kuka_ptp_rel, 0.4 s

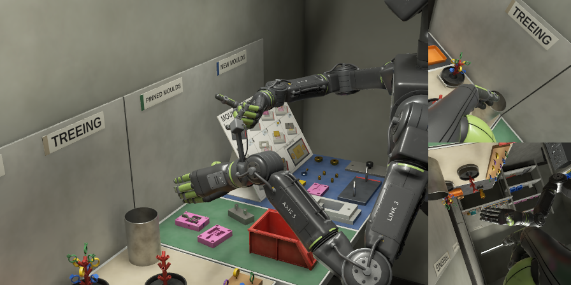R joints 64 50 -71 107 -29 19 -21, 530 -29 351, 72 61 33, -45 77 -46, 72, tips 15 -12 123, 15 105 124, 6 43 74, -10 40 66, -22 39 59. L joints 17 41 -8 122 41 -60 97, 529 199 268, 44 -82 -37, -82 -54 21, 96, tips 15 12 123, 21 -106 124, 4 -106 125, -13 -107 122, -28 -104 102. Torso joints 467. Base. Camera 125 1388 847, 27 -89 -37, -96 -28 -4

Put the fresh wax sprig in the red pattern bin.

R: PTP_REL {A1 3.42, A2 -6.63, A3 -4.27, A4 -7.35, A5 24.29, A6 -16.42, A7 0.93}
L: PTP_REL {A1 -0.04, A2 0.03, A3 0.04, A4 0.07, A5 0.01, A6 -0.01, A7 0.03}
